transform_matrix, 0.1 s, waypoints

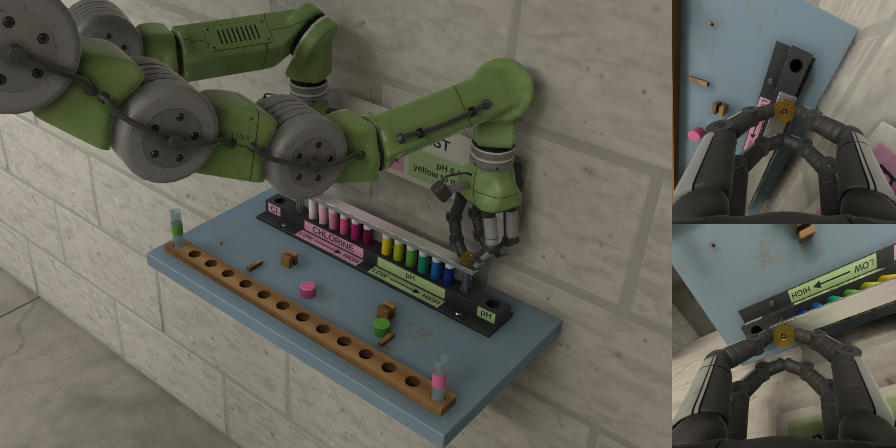R 648 -367 92, 0 0 -100, 35 94 0, 18, tips 18 -17 146, 18 17 146, -18 5 141, -18 -5 141. L 638 -38 93, 0 0 -100, 94 34 0, 17, tips 19 17 146, 18 -17 146, -18 -5 142, -18 5 142. Base. Camera -230 -861 770, 63 56 -54, 66 -75 1
right matrix: -0.937 0.349 -0.003 0.648 0.349 0.937 0.003 -0.367 0.004 0.001 -1.000 0.092; gripper: 0.018; thumb: 0.018 -0.017 0.146; index: 0.018 0.017 0.146; middle: -0.018 0.005 0.141; ring: -0.018 -0.005 0.141
left matrix: -0.341 0.940 -0.001 0.638 0.940 0.341 0.000 -0.038 0.000 -0.001 -1.000 0.093; gripper: 0.017; thumb: 0.019 0.017 0.146; index: 0.018 -0.017 0.146; middle: -0.018 -0.005 0.142; ring: -0.018 0.005 0.142
base: 0.000 0.000 0.000

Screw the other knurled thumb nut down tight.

right matrix: -0.488 0.873 -0.002 0.640 0.873 0.488 0.006 -0.377 0.006 0.001 -1.000 0.092; gripper: 0.004; thumb: 0.018 0.009 0.134; index: 0.018 -0.019 0.127; middle: -0.018 -0.016 0.129; ring: -0.018 0.016 0.129
left matrix: 0.400 0.917 0.001 0.625 0.917 -0.400 0.001 -0.037 0.001 0.001 -1.000 0.094; gripper: 0.003; thumb: 0.018 -0.008 0.134; index: 0.018 0.018 0.126; middle: -0.018 0.018 0.128; ring: -0.018 -0.018 0.128
